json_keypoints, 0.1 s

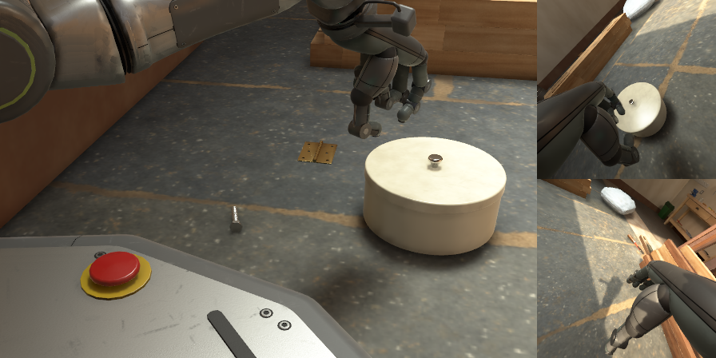R 687 -496 318, 0 0 -100, 100 0 0, 114, tips 18 -13 147, 25 124 148, 5 125 149, -15 125 145, -33 123 122. L 586 342 186, -1 0 -100, -98 -21 1, 25, tips 19 -26 128, 20 -85 129, 7 -52 88, -12 -48 78, -25 -47 71. Camera 114 -165 520, 43 74 -51, 86 -52 -2
{"right": {"points": [687.1, -495.8, 438.2, 619.8, -495.7, 318.4, 754.0, -495.7, 318.1], "thumb": [17.7, -12.6, 147.0], "index": [25.1, 124.1, 148.4], "middle": [4.7, 124.6, 149.1], "ring": [-14.9, 125.1, 144.7], "little": [-33.4, 122.9, 122.4]}, "left": {"points": [587.3, 342.0, 305.9, 564.4, 337.1, 186.0, 608.5, 346.6, 185.7], "thumb": [19.3, -25.5, 128.1], "index": [20.0, -85.0, 129.1], "middle": [7.1, -51.9, 88.5], "ring": [-12.0, -47.8, 78.4], "little": [-25.3, -46.6, 70.9]}}

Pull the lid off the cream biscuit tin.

{"right": {"points": [686.9, -495.8, 438.2, 619.7, -495.7, 318.3, 753.9, -495.8, 318.1]}, "left": {"points": [648.8, 348.0, 279.0, 629.6, 343.4, 159.0, 668.8, 353.7, 159.1], "thumb": [20.3, -30.5, 126.1], "index": [21.0, -78.0, 127.1], "middle": [7.1, -51.9, 85.5], "ring": [-12.0, -47.8, 76.4], "little": [-25.3, -46.5, 68.9]}}
